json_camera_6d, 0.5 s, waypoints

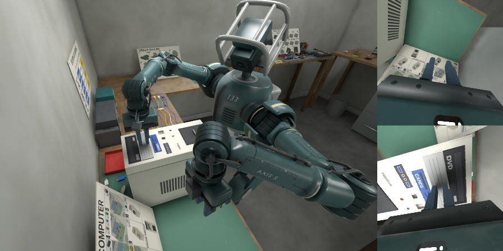R -165 58 681, -3 79 61, -94 19 -29, 14. L 37 196 458, -2 79 61, 50 53 -69, 27. Base. Camera 759, 2 -80 -60
{"right": {"position": [-0.165, 0.058, 0.681], "rotation": [0.351, 0.579, -0.736, -0.936, 0.193, -0.294], "gripper": 0.014}, "left": {"position": [0.037, 0.196, 0.458], "rotation": [0.869, -0.288, 0.403, 0.495, 0.534, -0.685], "gripper": 0.027}, "base": [0.000, 0.000, 0.000]}

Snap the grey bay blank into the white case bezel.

{"right": {"position": [-0.165, 0.069, 0.690], "rotation": [0.350, 0.579, -0.737, -0.936, 0.193, -0.294], "gripper": 0.014}, "left": {"position": [0.038, 0.196, 0.458], "rotation": [0.869, -0.288, 0.403, 0.495, 0.534, -0.685], "gripper": 0.027}, "base": [0.000, 0.000, 0.001]}
